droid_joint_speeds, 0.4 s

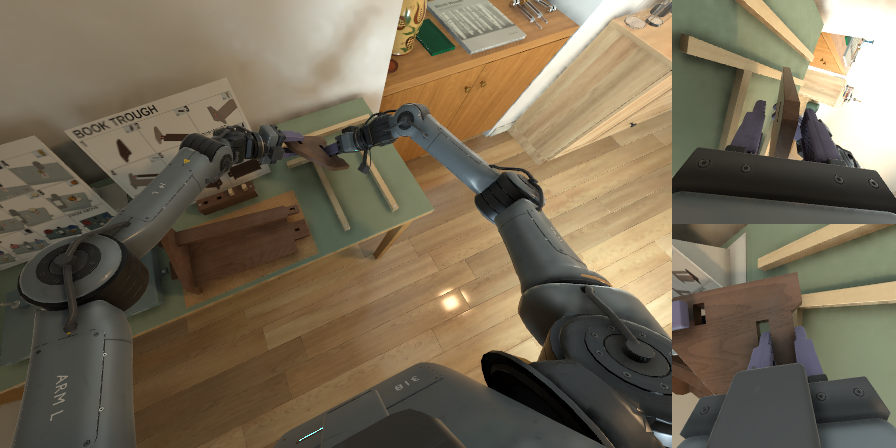R joints 50 39 -48 71 -52 -1 96, 675 -198 88, 46 60 -65, 21 -79 -58, 28. L joints 84 8 -109 49 -16 30 -11, 697 -96 148, 22 -80 -57, 15 -55 82, 44. Torso joints 418. Base. Camera 211 -22 704, 33 -14 -93, -39 -92 0

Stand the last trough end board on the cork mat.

[0.00, 0.00, 0.00, 0.00, 0.00, 0.00, 0.00, 1.00, 0.00, 0.00, 0.00, 0.00, 0.00, 0.00, 0.00, 0.96, 0.000, 0.000, 0.000, 0.000]
